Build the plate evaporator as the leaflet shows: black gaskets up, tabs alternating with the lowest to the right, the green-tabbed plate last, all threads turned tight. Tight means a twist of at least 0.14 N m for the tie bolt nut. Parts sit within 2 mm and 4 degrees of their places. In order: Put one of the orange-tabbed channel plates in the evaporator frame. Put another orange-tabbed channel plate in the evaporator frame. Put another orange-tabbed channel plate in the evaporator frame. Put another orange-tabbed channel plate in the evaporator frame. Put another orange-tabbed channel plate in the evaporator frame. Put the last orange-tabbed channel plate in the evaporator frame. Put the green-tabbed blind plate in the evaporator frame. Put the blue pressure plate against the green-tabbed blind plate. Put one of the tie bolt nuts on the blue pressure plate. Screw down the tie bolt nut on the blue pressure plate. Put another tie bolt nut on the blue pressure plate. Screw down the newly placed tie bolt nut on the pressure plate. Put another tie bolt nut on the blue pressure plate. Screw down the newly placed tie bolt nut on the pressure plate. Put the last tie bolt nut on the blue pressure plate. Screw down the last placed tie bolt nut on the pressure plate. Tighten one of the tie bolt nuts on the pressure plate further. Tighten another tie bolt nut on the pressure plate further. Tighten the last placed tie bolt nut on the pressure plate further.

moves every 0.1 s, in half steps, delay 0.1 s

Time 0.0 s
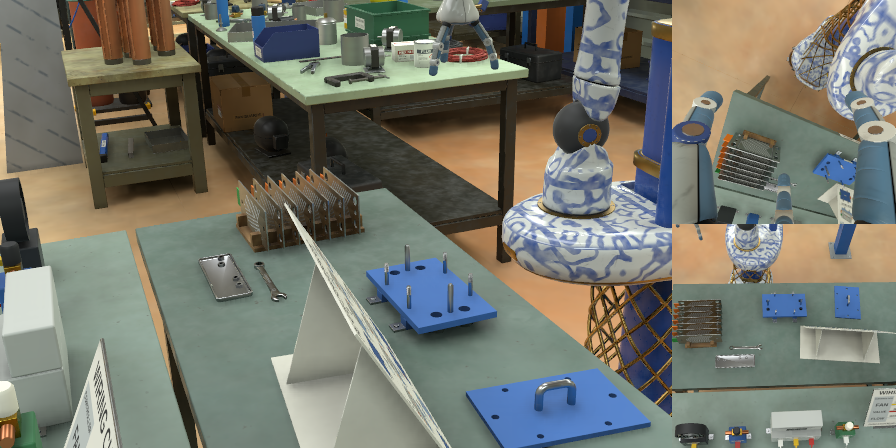C521 R568586716501600500524500403142t500418647i571541647m429541647e637528675

hold
R493504498500510500500t500506500i495497500m505497500
R483508494500526500500t500512500i490494500m510494500
R472514491500544500500i490494500m510494500
R464518488500556500500t500509499i491495499m509495499
R459520486499564501500t500506500i491495500m509495500
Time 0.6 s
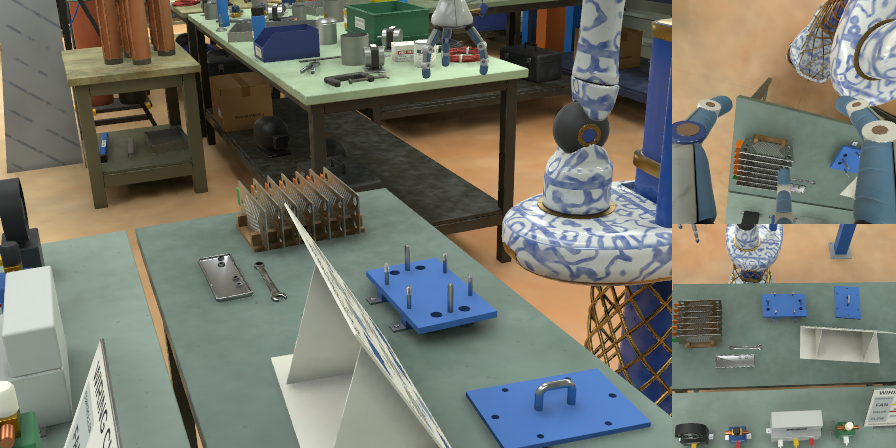C521 R562588714501600500496500400122t500431647i560534647m440534647e632528674

R458522485499566501500t500505500i490495500m510495500
R458522485501566501500t500506500i490494500m510494500
R458522485500566500500t500507500i490494500m510494500
R459522484499566501500t500508500i490494500m510494500
R458522485499566501500t500508500i490494500m510494500
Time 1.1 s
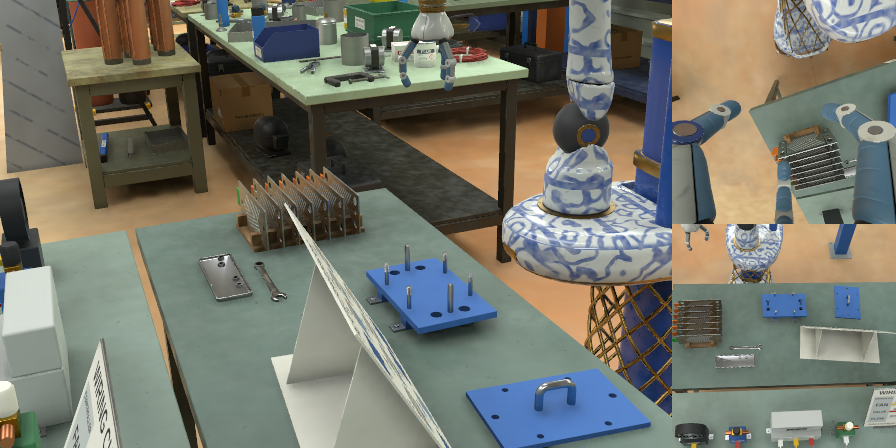C521 R552594711501600500444500417097t500439647i547527647m453527647e625527673

R458522485500566503500t500508500i490494500m510494500
R458522485500566500500t500508500i490494500m510494500
R459522486500566500500t500509500i489494500m511494500
R458522485499568501500t500509500i489494500m511494500
R459520484500566503500t500512500i489494500m511494500
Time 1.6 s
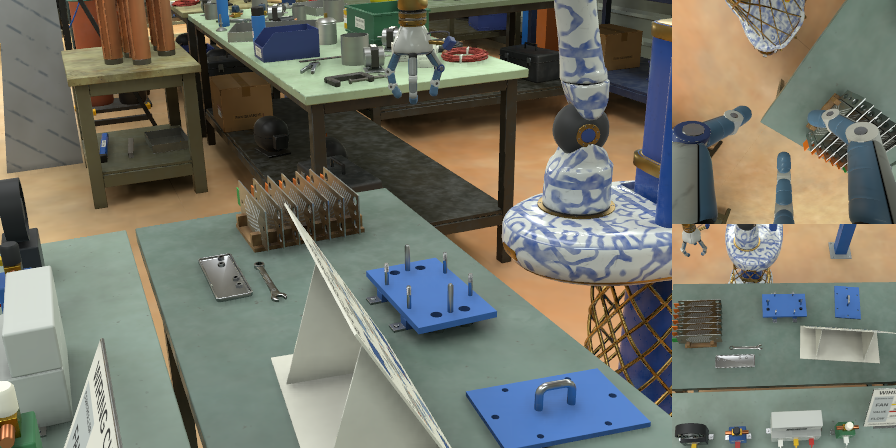C521 R540600706501600500405500470062t500454647i531518647m470518647e614528673

R458520485500566503500t500512500i489494500m511494500
R458522485499566501500t500512500i490494500m510494500
R458522485499568501500t500512500i495497500m505497500
R459522486500566500500t500512500i496497500m504497500
R458522485500566500500t500512500
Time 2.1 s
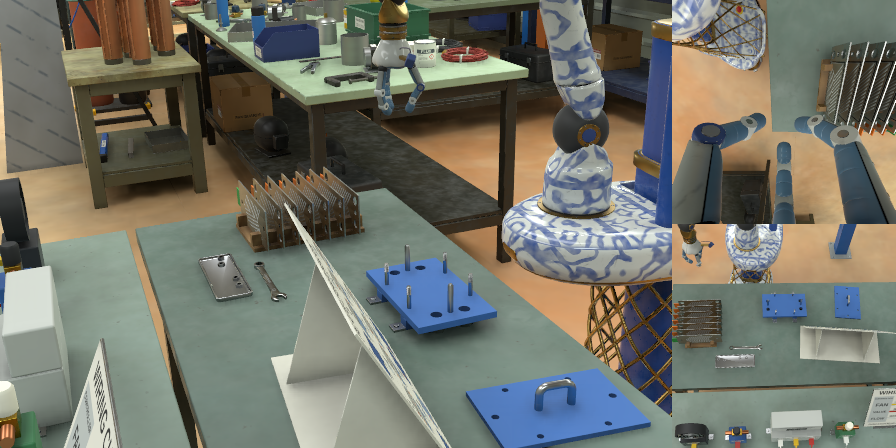C521 R529606702500600500405500530032t500472647i519511647m481511647e603530672

R458522485499566501500t500506498i490494496m510494496
R459522486500568503500t500502500i499500500m501500500
R461522485499568501500t500503499i496498498m504498498
R458522485500566500500t500502501i504502501m496502501
R458522485500566500500
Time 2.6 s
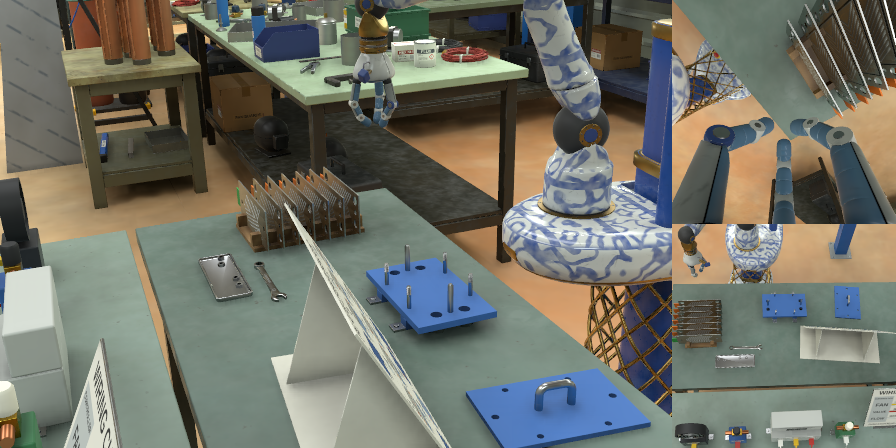C521 R518612698501600500440501580019t500480646i514508645m486508645e593533669

R458522485500566503500i503502501m497502501
R458522485500566503500
R459522486500566500500
R458522485499566501500
R459522484499566501500
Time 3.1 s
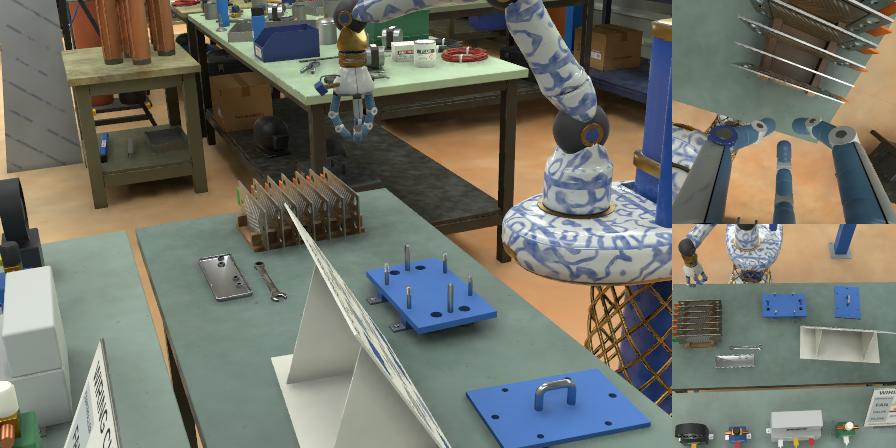C521 R507618694500600500496500600024t500480647i517510646m483510646e582539666

R459522484500566500500
R458522485500566500500
R458522485500566503500
R459522486500568503500
R459522484500566500500
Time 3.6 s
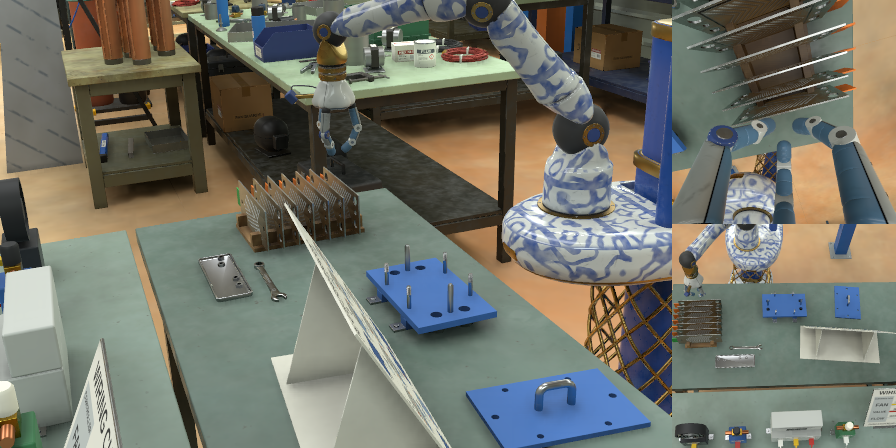C521 R497623691500600500550500587024t500480647i517510646m483510646e573545662

R459522484500566500500
R459522484500566503500
R461522485500564503500
R468526489500552500500
R479534492500532500500
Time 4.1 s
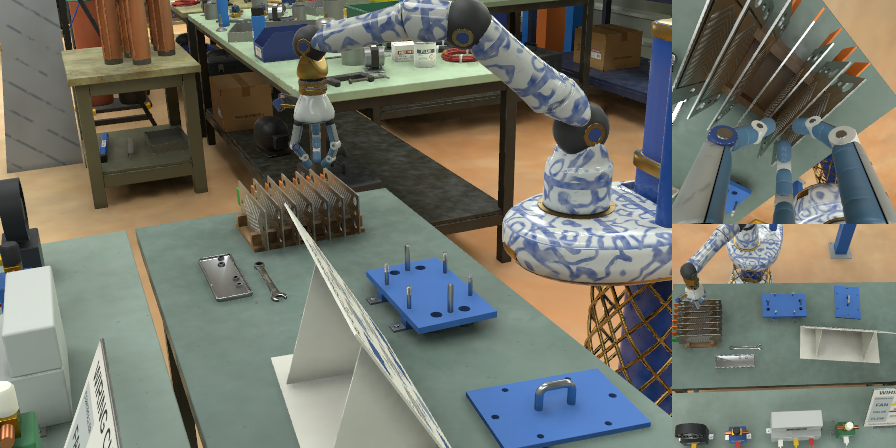C521 R486630686500600500591499541024t500480647i517510646m483510646e561556658

R492528497499516501500e488516490
R499512499
hold
R500500500
Rt500501500
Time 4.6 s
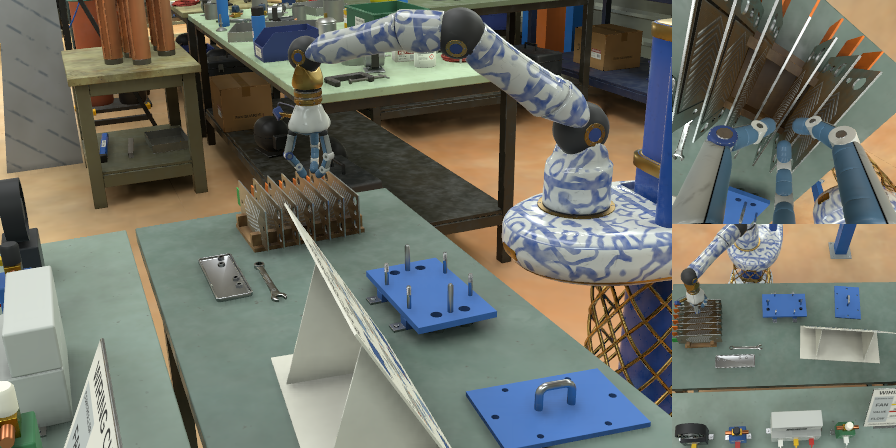C521 R485634686500600500594500534024t500480647i517510646m483510646e560558657

R500510503
R501524507t500507497i492495496m508495496
R501532507500502500500t500503500i498499500m502499500
R501534504t500504498i495497498m505497498
R499530501t500510495i488493493m512493493
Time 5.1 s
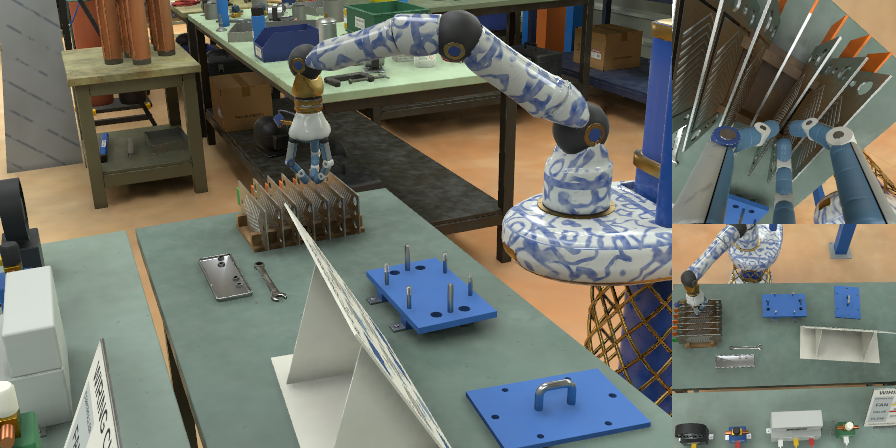C521 R485640687500600500594500533015t500485646i513508645m487508645e559560657

R496526498t500501500i499500500m501500500
R496516498t500505498i494496497m506496497
R499508499t500507497i493495496m507495496
Ri492495495m508495495
Rt500506498i495497498m505496498
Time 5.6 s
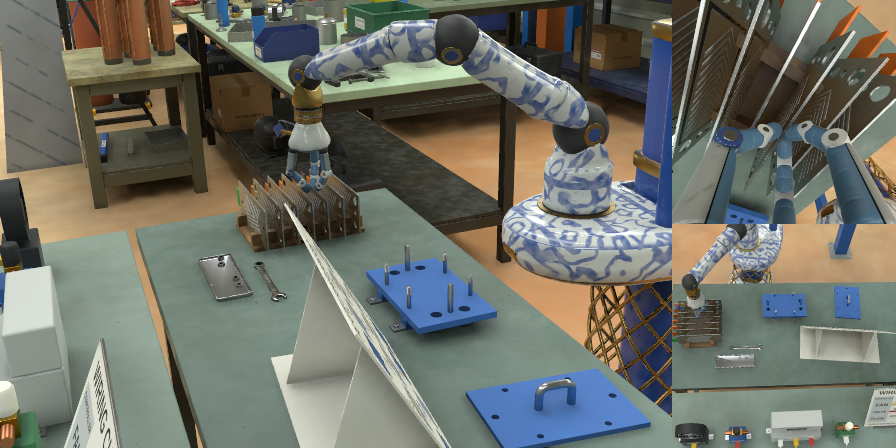C521 R485644687500600500594500534002t500490644i506505642m494505642e558561656

Rt500512494i488492492m512492492
Rt500518489i481488485m519488485
Ri480487484m520487484
Rt500519488i479487483m521487483
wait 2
R500480500
R500458500
R500444500
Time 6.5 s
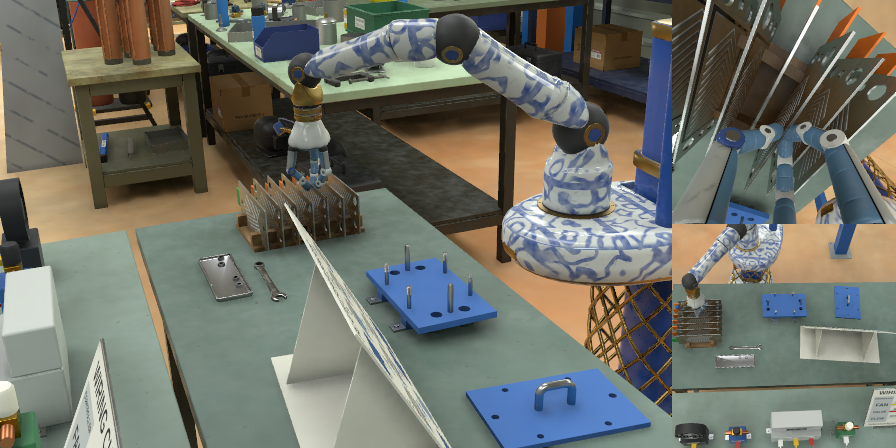C521 R485640687500600500594500534000t500491644i505504642m495504642e558560657

R501440501
R500426500
R501414501501496499500
R501426510504486496500
R501446521507470490500
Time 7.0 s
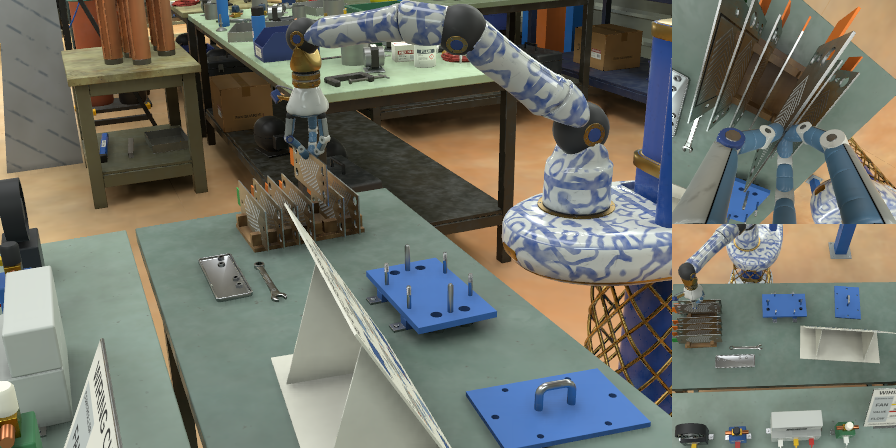C521 R485621687501600501593499538000t500491644i505504642m495504642e561557659

R501470533515450483500
R500486541519436479500
R500494544522428479500
R502494548523426481500
R503492547526426484500
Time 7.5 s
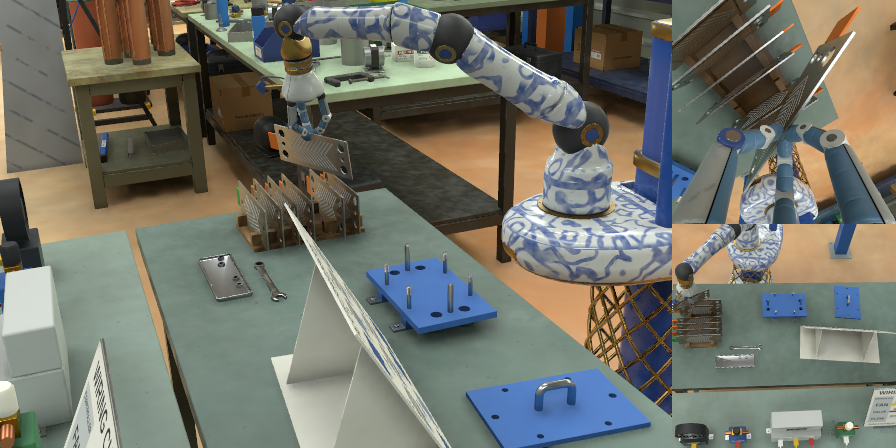C521 R485616699511597521556476579000t500491644i505504642m495504642e556562663

R502494545527428488500
R503492547528428492500
R505492545531426495500
R509494536533426499500
R514498526531426504500
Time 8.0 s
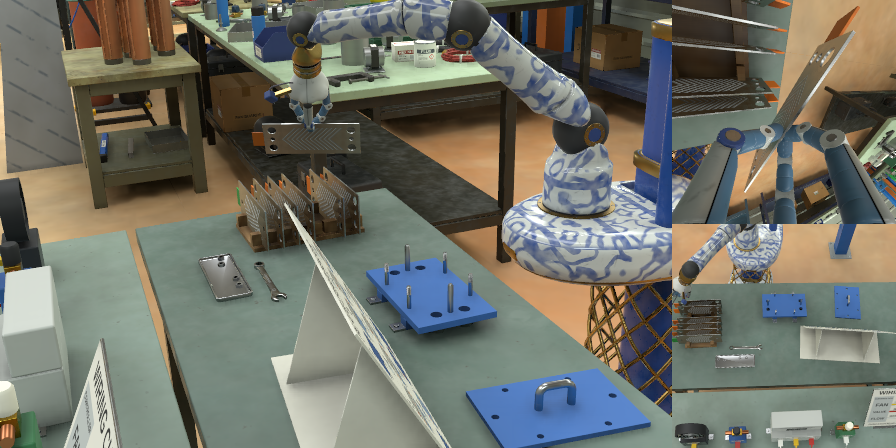C521 R485615711494588548495452587000t500491644i505504642m495504642e566551656

R521502513530426508500
R525508501528426512500
R531512484527426516500
R535516473525426520500
R538520467521426522500
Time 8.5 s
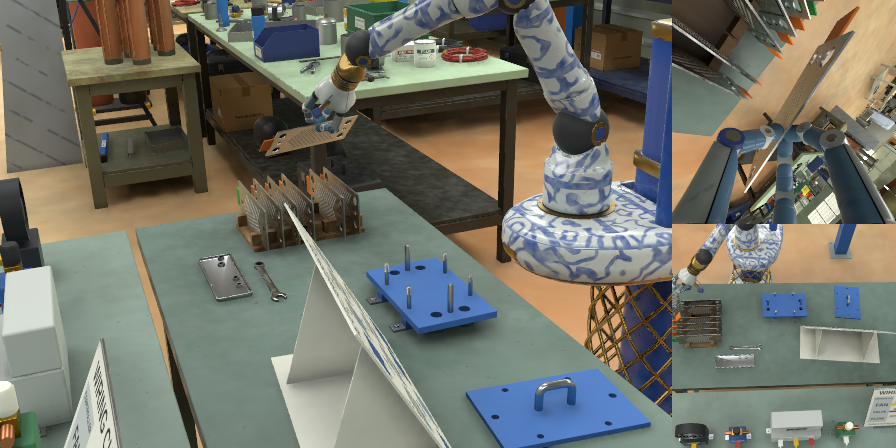C521 R491616711449571549452429552000t500491644i505504642m495504642e591536654

R536524465518426522500
R538524467514426523500e530490496
R536522468511426526500
R536520474506426530500
R533520474504426530500
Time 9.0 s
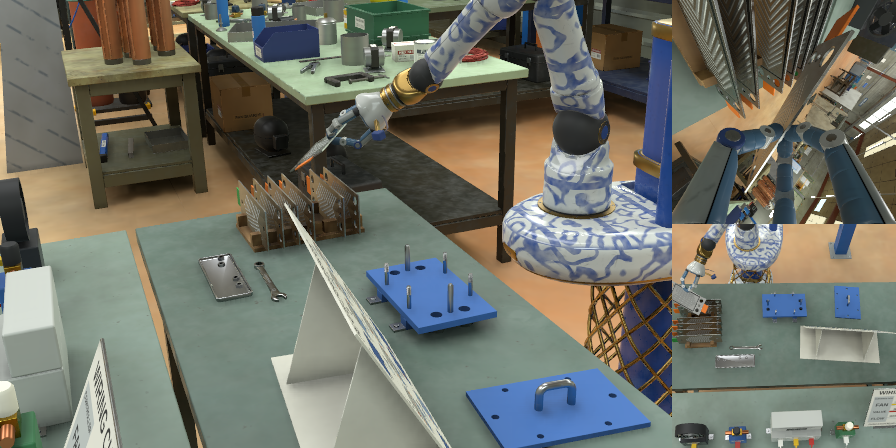C521 R499621701414551509450414508000t500491644i505504642m495504642e596533655

R532526472502428528500
R527532477501438524500e386558537
R517540486498458516500
R509542495497478508500
R503528500
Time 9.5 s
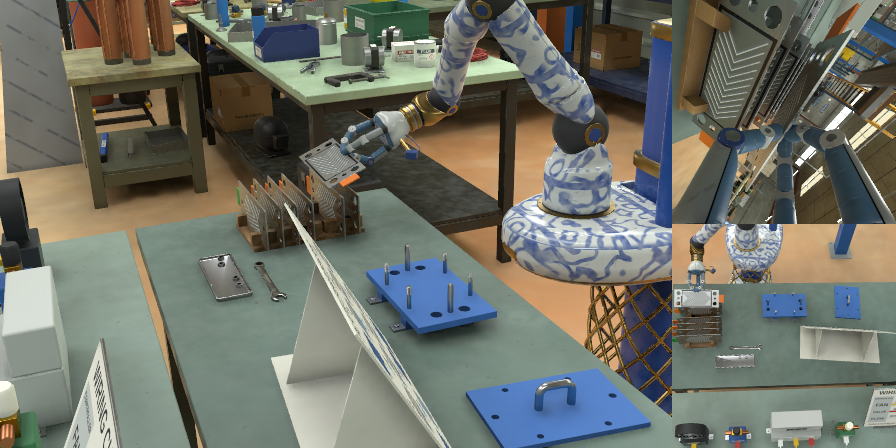C521 R505629694412535469467406489000t500491644i505504642m495504642e573545663

hold
hold
hold
R499512496
R499522493
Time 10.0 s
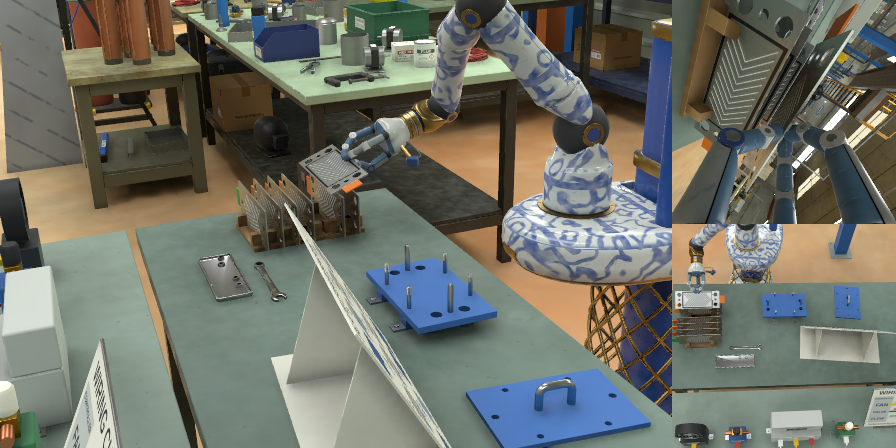C521 R505632694412534468468406489000t500491644i505504642m495504642e570547664

R499528493
R500530497
R500530500
R500528500
R500518500
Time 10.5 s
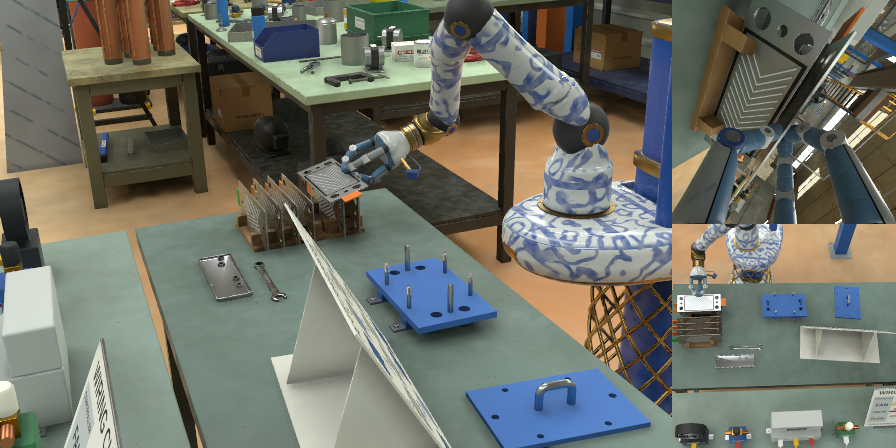C521 R505639693412534468468406489000t500490644i505505642m495505642e564552665

hold
Rt500520487
R500504500
R500500500500500500500
hold
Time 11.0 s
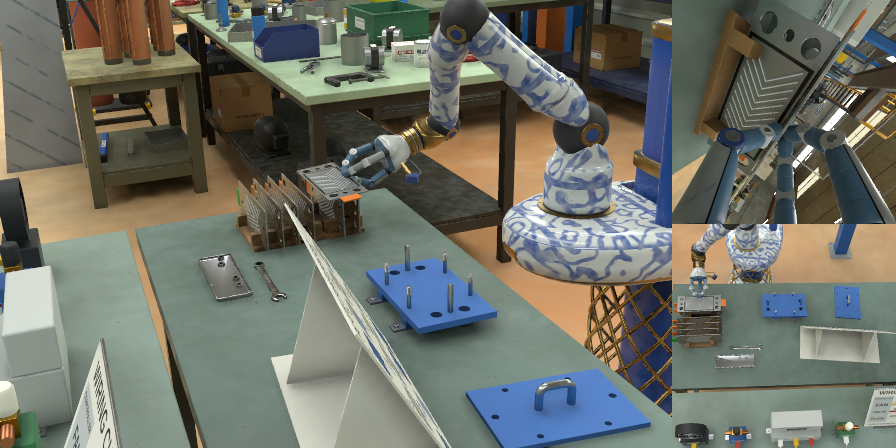C521 R505640693411533468469406489000t500490644i505505642m495505642e563553665

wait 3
Rt500516491i484489488m516489488
Rt500505497i496496497m504496497
R510502504t500496501i508502503m492502503
R521504508500500497500t500494502i510503504m490503504
R527498511t500494502
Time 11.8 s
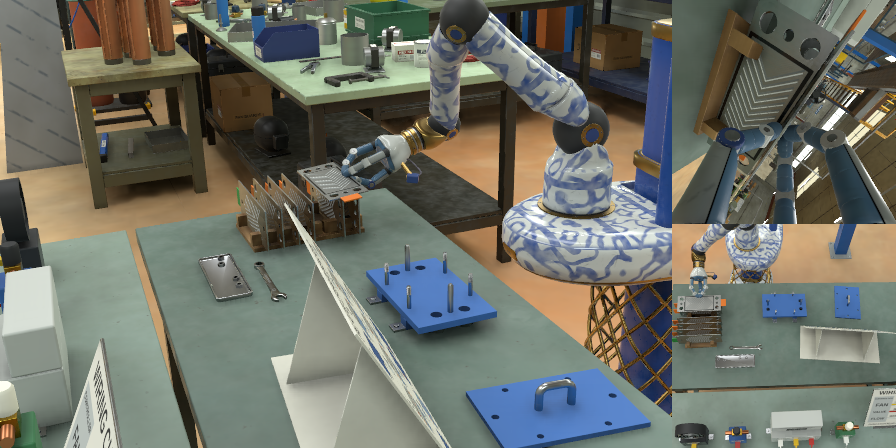C521 R506640693411533468468406489005t500487645i508505643m492505643e564553666

R525488509501500499500t500494502i507503503m493503503
R517470506503500494500t500491500i508505501m492505501
R506452500505500487500t500486500i512507501m489507501
R489456488511500468500t500483499i514509500m486509500e585436452
R474476478518500447500t500483500i516509500m484509500e589444437
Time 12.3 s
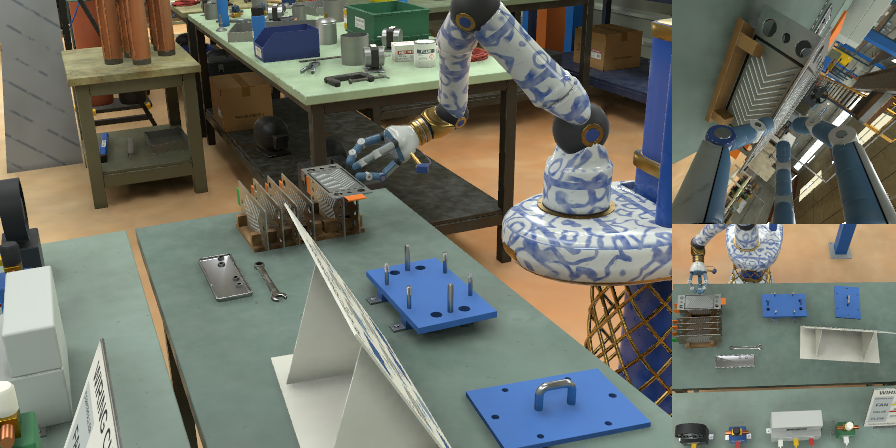C521 R510634695414541469462409487035t500473647i522512647m478512647e576543662

R461488471523500434500t500484500i516509500m484509500e574464435
R455488471526500428500t500484500i516510500m484510500e534496431
R453488471529502429500t500483500i516510500m484510500e481532416
R451492469530502427500t500482500i517510500m483510500e438566412
R454496466529500429500t500482500i517510500m483510500e415590429
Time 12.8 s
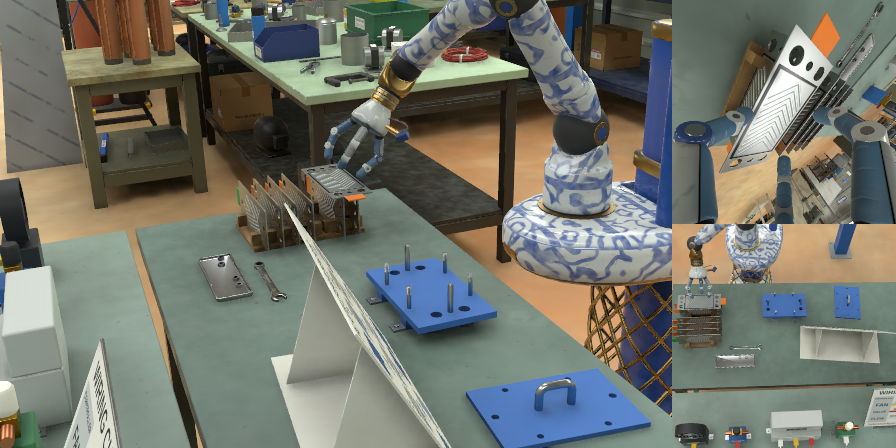C521 R503632688449584480421445472083t500450647i542525647m458525647e583541648

R460502469524500433500t500482499i517509499m483509499
R472512477518502449500t500486500i515509499m485509499
R483520485512502464500t500490500
R495516491505500482500t500494500
Rt500496500m498501500
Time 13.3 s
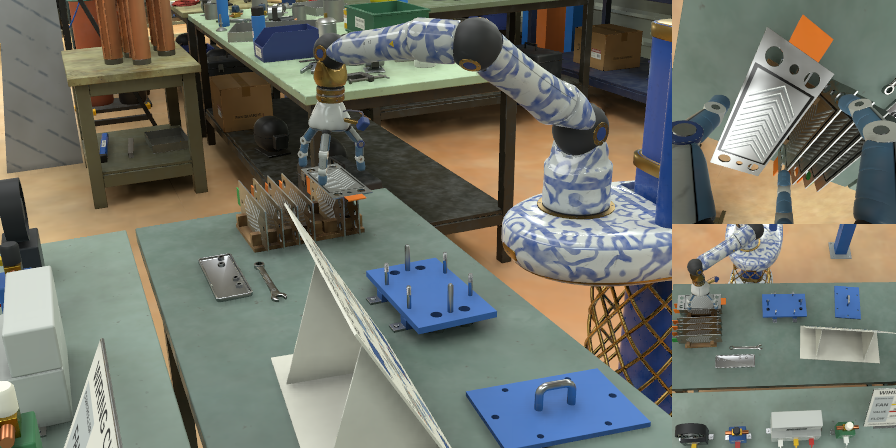C521 R495633683499600500406499467138t500424647i567539646m433539647e563563638

Rt500498500
R500502500t500500499
Rt500501500
R503510500
R507522499500502500500
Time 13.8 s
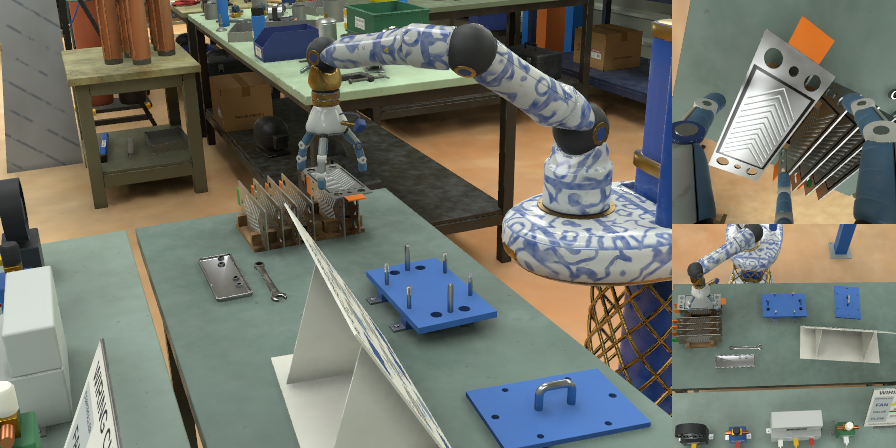C521 R495634683500600500406500466141t500422646i567539646m432539647e562563638

R507528499
R504526499
R503524500
R501524501
R500516500
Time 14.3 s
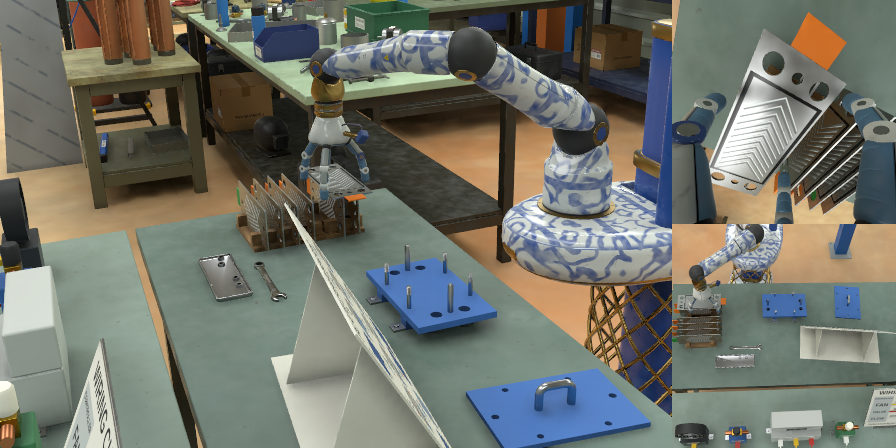C521 R496640682500600500406500467140t500422647i567539646m432539647e562565636

hold
R500500500
Rt500501500i498499500m501499500
Rt500507500i493496500m506496500
Rt500512500i489493500m510494500
Ri489494500m510494500
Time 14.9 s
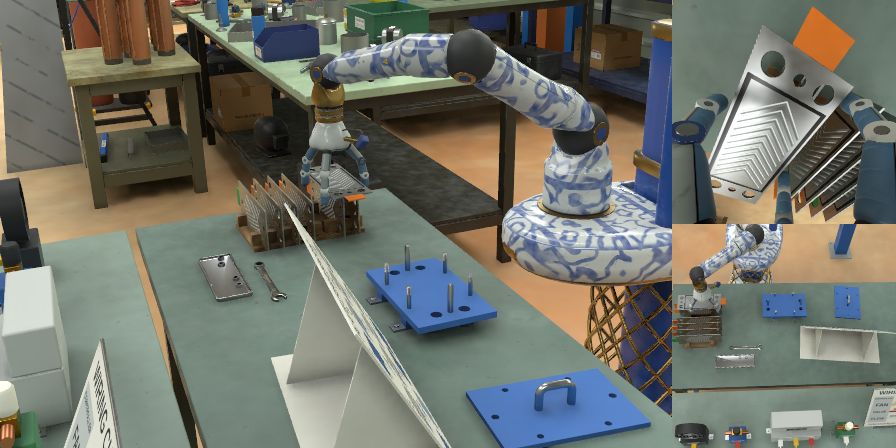C521 R496642682500600500406500467127t500428647i561536647m438536647e562565636

Rt500508500i490494500m510494500
Rt500493500i495497500m509495500
Ri495496500m504497500
Rm504497500
Rt500507500i496497500m503498500
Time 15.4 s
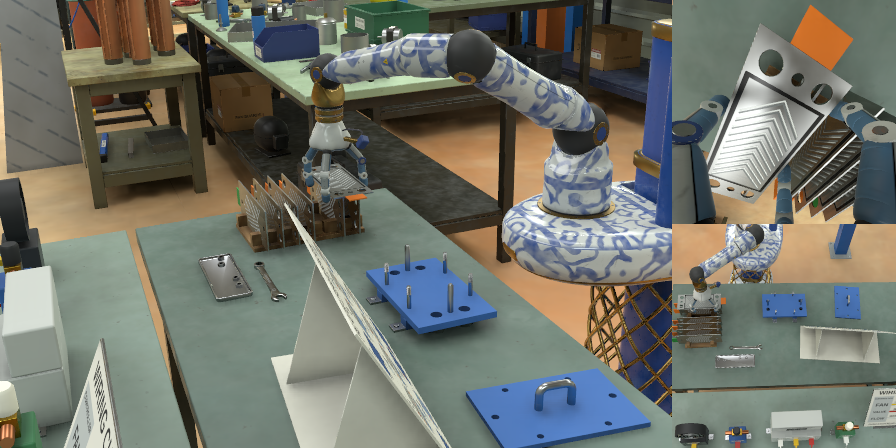C521 R496642682500600500406500467115t500425647i552530646m448531647e562565636

Rt500513501i492495501m508495501
Ri492495501
Rt500511501i492494500m508494500
Ri494494500
hold
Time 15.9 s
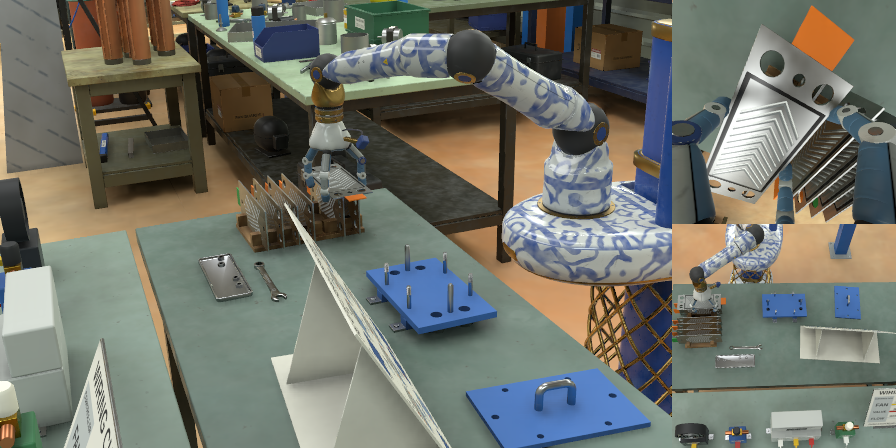C521 R496643682500600500406500467105t500430646i547530647m453531647e562565636

hold
R500488500
R501474499
R503462494500494500500
R509458486500484500500
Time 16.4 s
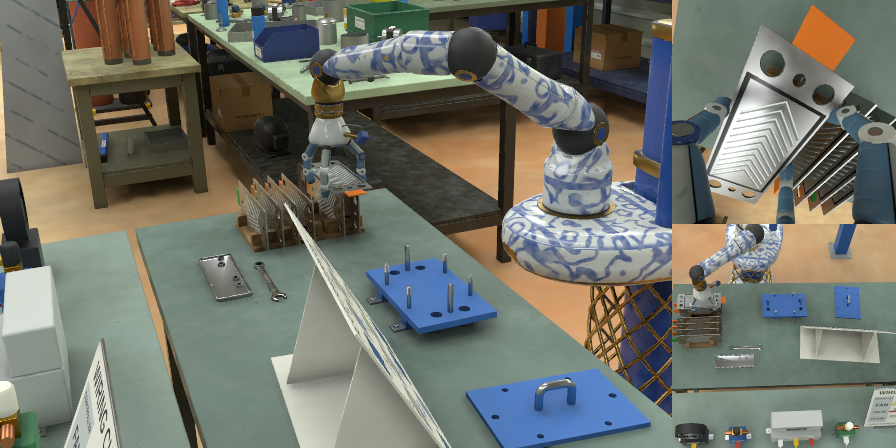C521 R496638682500600500406500466105t500430646i546530647m454531647e563564636

R518472464501462499500
R528490443501442499500
R533500430501432499500
R534502429501428499500
R534502429500428500500
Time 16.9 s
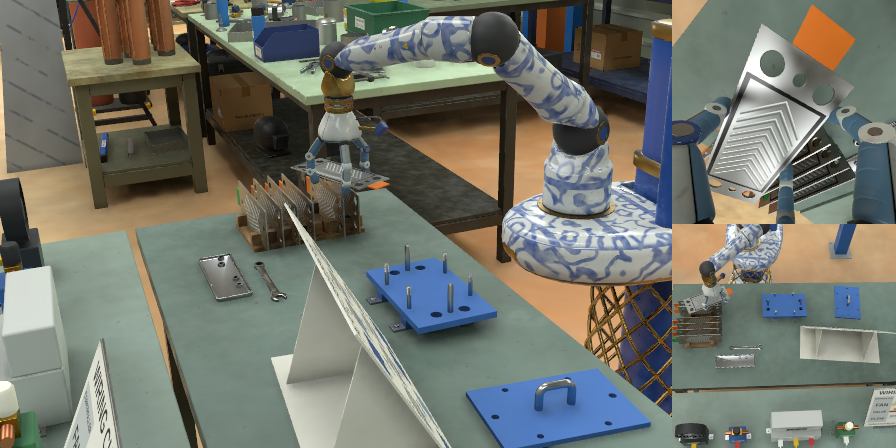C521 R502635670500600500429500429105t500430646i546530647m454531647e571557632

R534502429500428500500
R534500429501428499500
R534500429501430499500
R534502429501430499500
R534502431501430499500e542472504
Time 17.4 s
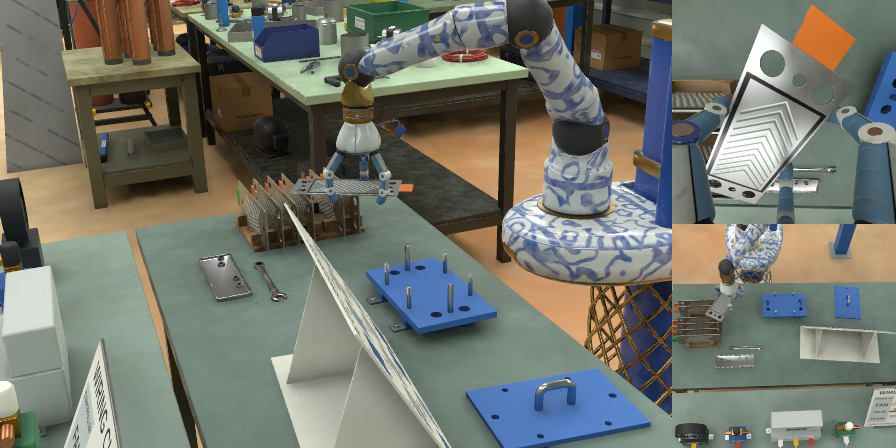C521 R512636649500600500494500400105t500430646i546530647m454531647e587548628

R534502429501428499500
R534500429500430500500
R536502430500430500500
R534502429500428500500e533488497
R534502429501428499500e530494488
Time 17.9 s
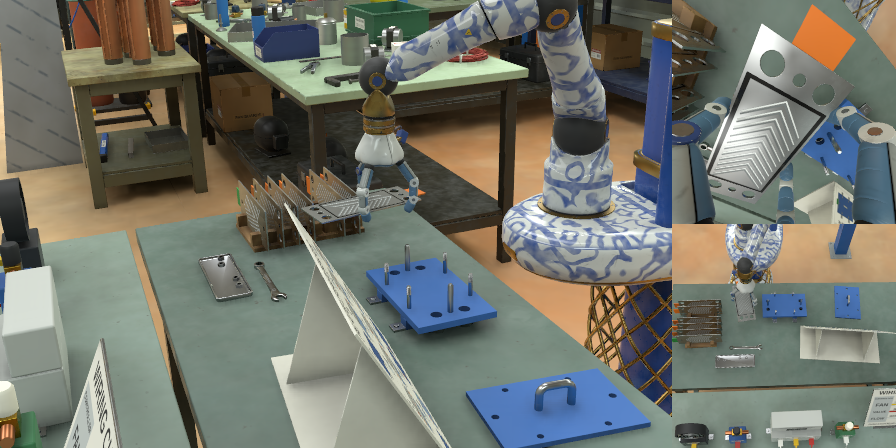C521 R522637631500600500558500418104t500430646i546530647m454531647e597542629

R534502429500430500500e530500482
R536502430500430500500e530500485
R536502430500430500500e526498489
R533500430500430500500e524502485
R533500430500430500500e523502486
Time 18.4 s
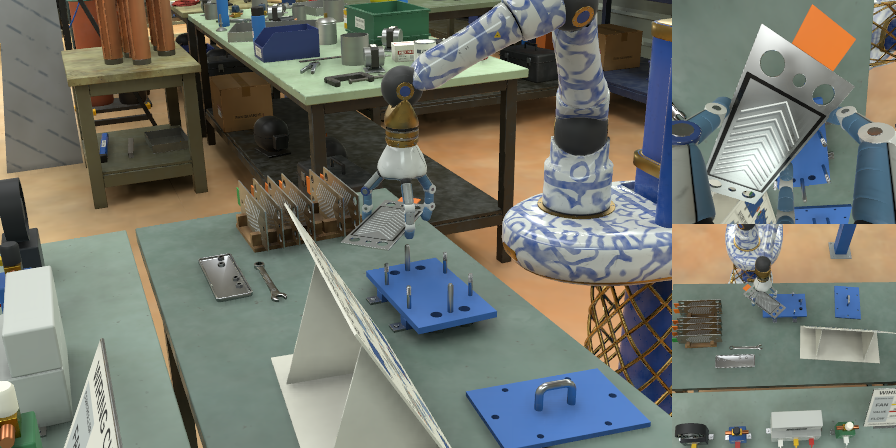C521 R531637612500600500596500470104t500430646i546530647m454531647e605542624

R536502430500430500500e522504485
R534504431500430500500e520506483
R530508441500440500500e514506486
R522514454500454500500
R513522473500472500500
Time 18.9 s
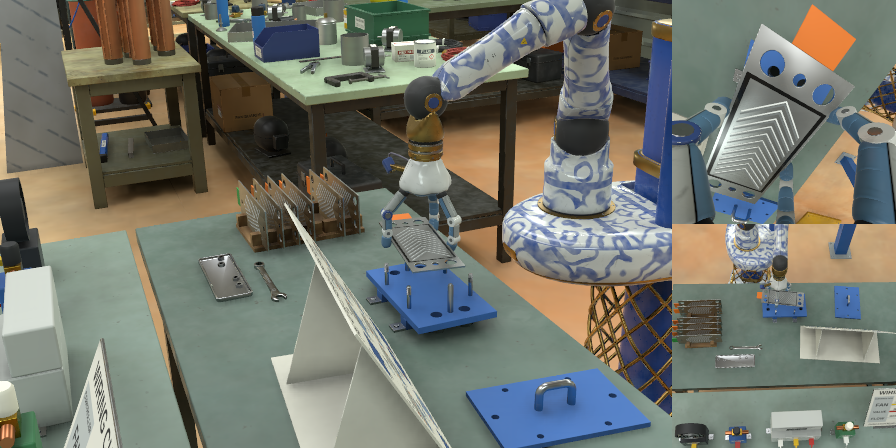C521 R539639596500600501596500527104t500430646i546530647m454531647e609544621

R506528489497488500500
R501520499
R500506500500500500500
R500500500
hold
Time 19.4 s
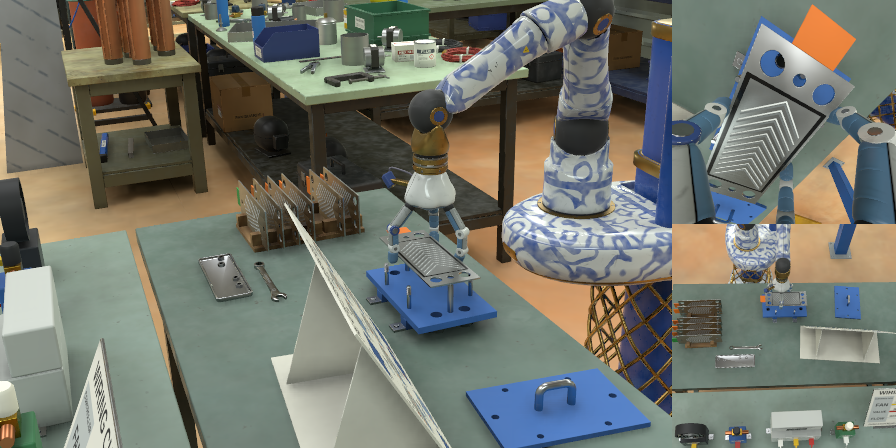C521 R540643595500600501595500532104t500430646i546530647m454531647e608545619

hold
R501502501
R501508504
R503510506499500499500
R503510506
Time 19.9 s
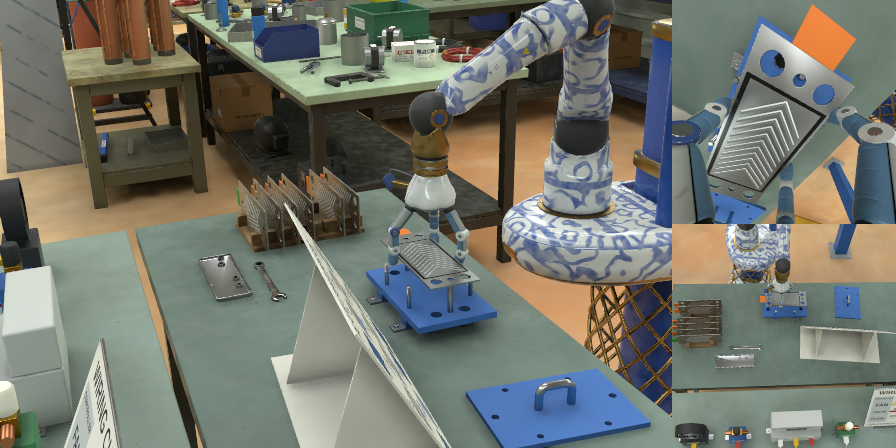C521 R540645595501600500595499532104t500430646i546530647m454531647e608545619

R501508504
R501508504
R500510503
R499510501
R500510500
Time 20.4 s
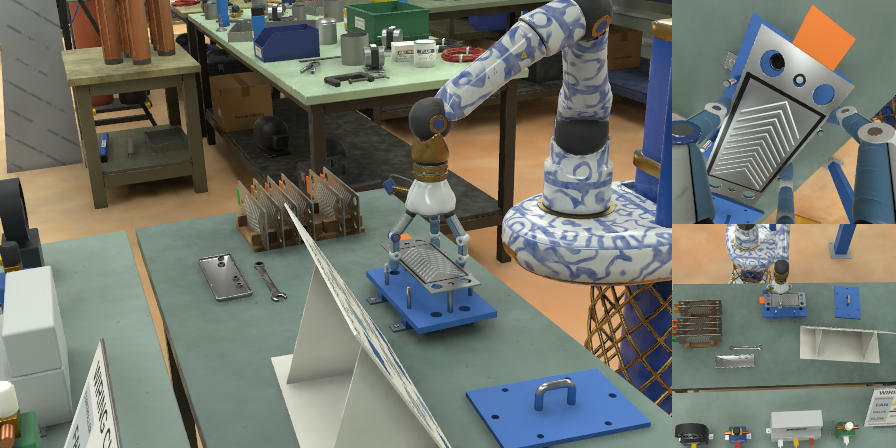C521 R540648596501600500595499532104t500430646i546530647m454531647e607546619

R501512501
R501512501
R500510500
R500510500
R500510500
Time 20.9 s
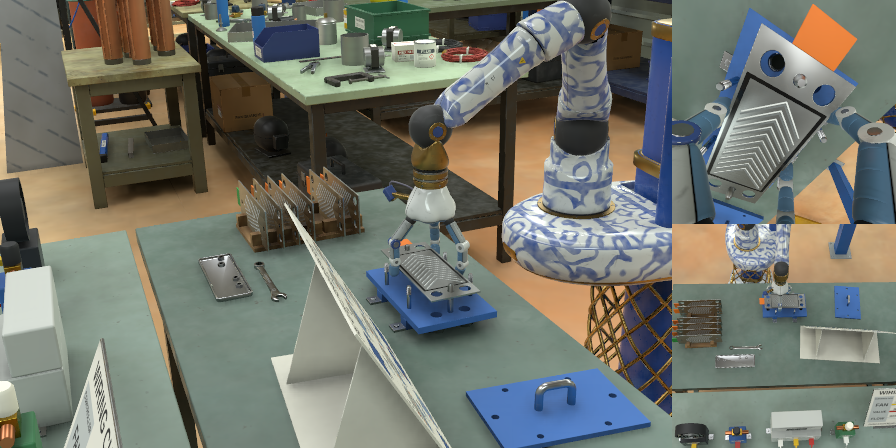C521 R540651596501600500595499532104t500430646i545530647m454531647e606547617

R500510500
R500510500
R500512500
R500510500
R500510500
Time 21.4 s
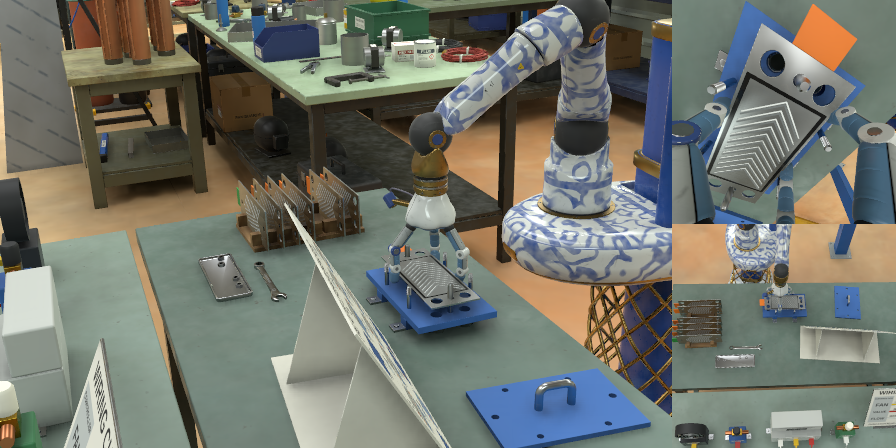C521 R540654596501600500595499532104t500430646i545530647m454531647e606548616

R501510501
R500512503
R499508501
R500498500
hold
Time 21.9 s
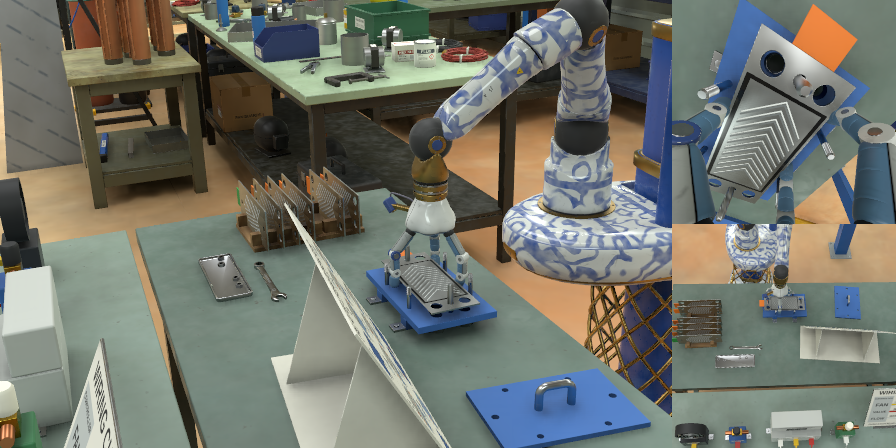C521 R540656596501600501595499532104t500430646i545530646m454531647e605549615

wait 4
R500500500t500509501
Rt500507501i501497501m500496501
Rt500503501i509501501m492501501
Rt500500501i515505500m486504500
Rt500499501i516505500m486504500
Ri515505499m488504499
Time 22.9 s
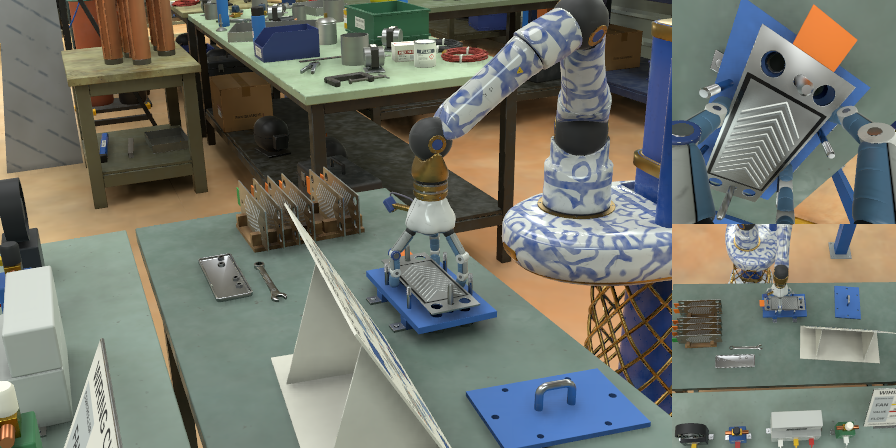C521 R540656596501600500595499532116t500429647i553533647m445534647e605549616

Ri510503499m494502499
Ri503501499m499500499
R500498500i498499500
R500486500
R500468500
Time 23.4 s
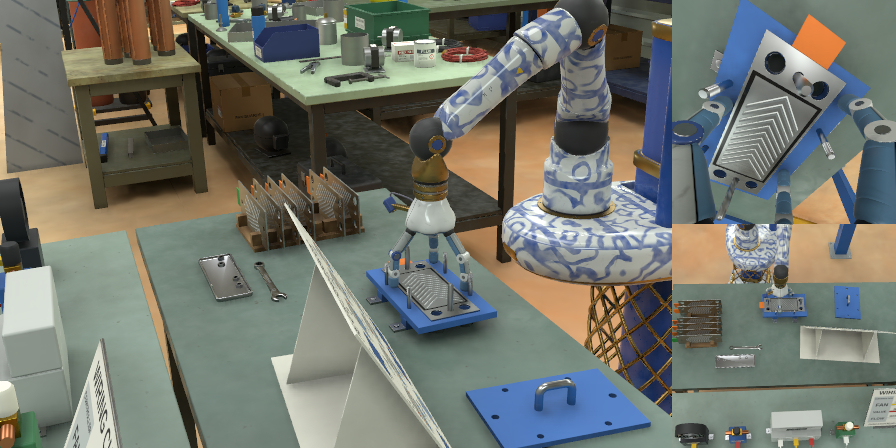C521 R540656596501600500595499532128t500429647i564536646m438535646e605549616

R500452500
R501442501
R501446501
R500456500
R500474500
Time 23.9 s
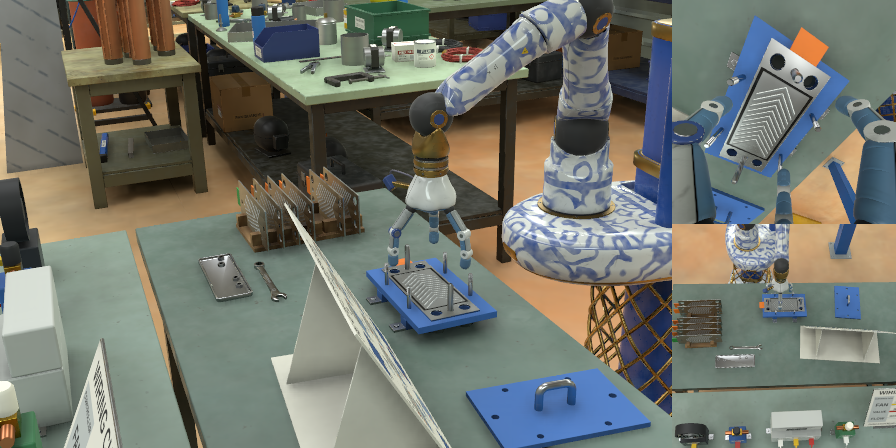C521 R540644596501600500595500532127t500429647i562535647m438535646e608544620

hold
hold
R500500500
hold
R500492500e499494499
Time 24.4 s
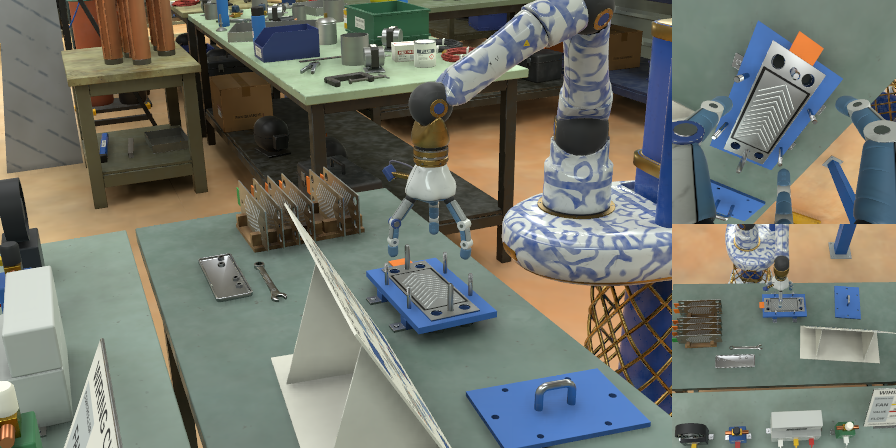C521 R540641596501600500595499532127t500429647i562535647m438535646e609543621

R500478500e499480499
R500462500e499464499
R500452500e499456501
R500446500e500454503
R500450500e499456501
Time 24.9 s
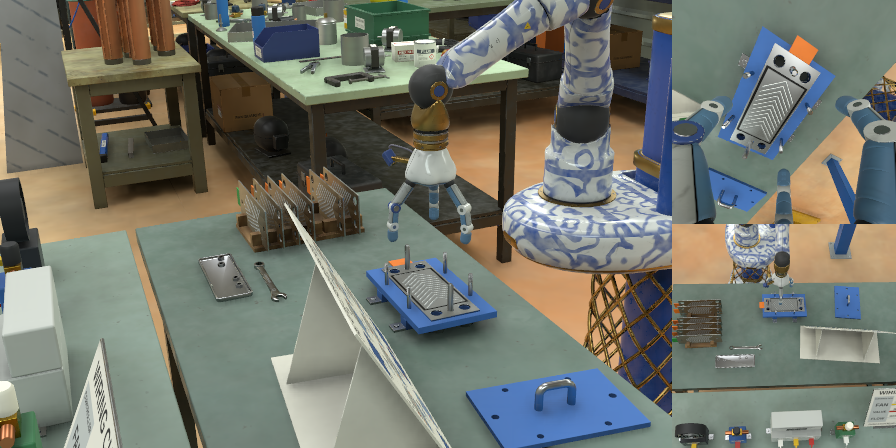C521 R540630596501600500595499532127t500429647i562535647m438535646e609534622

R500454500e499458499
R500458500e499458499
R500462500e497458497
R501472501e496464496
hold
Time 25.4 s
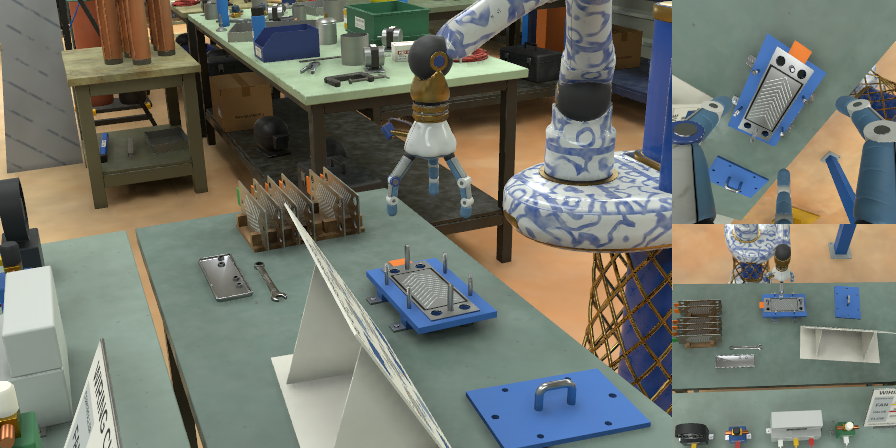C521 R540620596501600500595499532127t500429647i562535647m438535646e609525622

hold
hold
hold
hold
B501498501
B506489507
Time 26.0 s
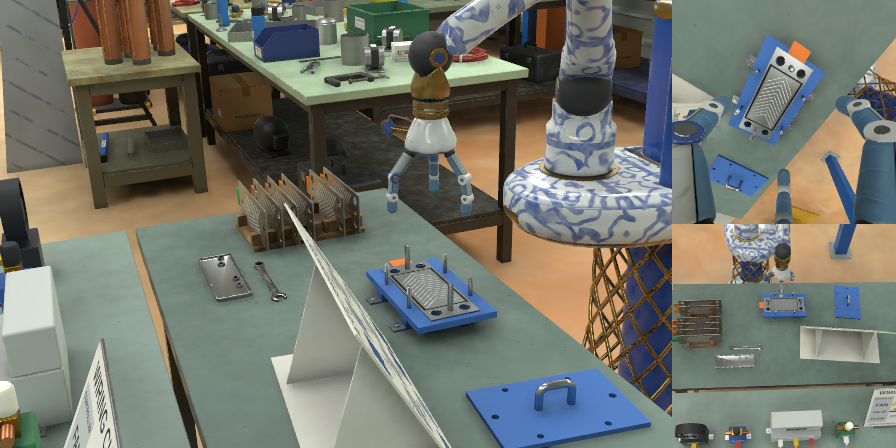C521 R540620596501600500595499532127t500429647i562535647m438535646e609523621

R499500501 B513475516
R496500504499502499500 B520464524
B522460527
B520464524
B513475517
